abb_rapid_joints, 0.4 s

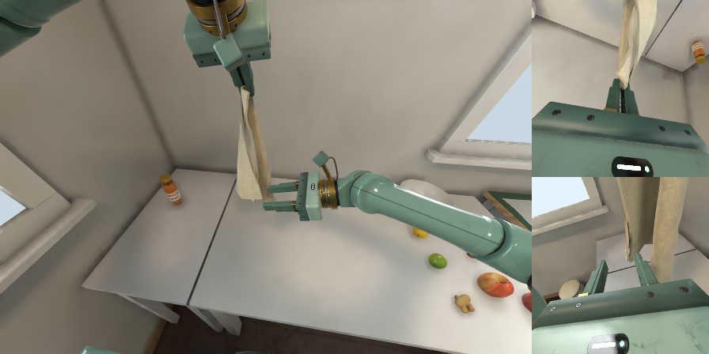R joints 67 39 -74 113 105 -35 -21, 429 39 327, 9 93 -35, 100 -10 0, 47. L joints 127 30 -84 101 129 -112 -67, 495 98 558, 52 -7 -85, -5 99 -12, 4. Torso joints 371. Base. Head 8 42. Camera 137 12 660, 74 10 -67, 14 -99 0
T_ROB_R: MoveAbsJ [66.9,39.0,-73.8,113.4,105.3,-34.7,-20.6], vmax, fine, tool0;
T_ROB_R: g_MoveTo 47.1;
T_ROB_L: MoveAbsJ [126.7,30.2,-84.2,100.8,128.6,-111.9,-66.8], vmax, fine, tool0;
T_ROB_L: g_MoveTo 4.4;
Set_torso [371.3];
Set_base [0.0,0.0,0.0];
Set_head [7.9,42.0];

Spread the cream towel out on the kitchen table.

T_ROB_R: MoveAbsJ [67.0,35.2,-75.5,111.6,100.2,-33.2,-17.2], vmax, fine, tool0;
T_ROB_L: MoveAbsJ [126.7,30.2,-84.1,100.8,128.6,-111.9,-66.8], vmax, fine, tool0;
T_ROB_L: g_MoveTo 0.0;
Set_base [0.2,0.0,0.0];
Set_head [8.0,41.9];
